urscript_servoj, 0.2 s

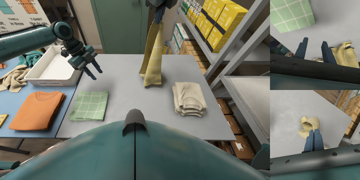R joints 111 22 -91 80 86 -88 15, 581 -91 1175, 42 -2 -91, 60 -74 30, 2. L joints 84 48 -88 90 106 -77 -81, 488 186 970, -9 -36 -93, 87 -48 10, 37. Torso joints 427. Base. Head 0 53. Camera 104 0 1347, 61 0 -79, 0 -100 0
servoj([1.9332, 0.3903, -1.5901, 1.3960, 1.5004, -1.5322, 0.2697]) # right
rq_move(251) # right
servoj([1.4678, 0.8390, -1.5438, 1.5733, 1.8418, -1.3493, -1.4083]) # left
rq_move(169) # left
set_torso([0.427])
set_base([0.000, 0.000, 0.0000])
set_head([0.0002, 0.9187])

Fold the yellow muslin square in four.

servoj([1.9777, 0.3742, -1.5710, 1.4200, 1.5012, -1.5659, 0.1448]) # right
rq_move(255) # right
servoj([1.4386, 0.8620, -1.5055, 1.5544, 1.9309, -1.3315, -1.3728]) # left
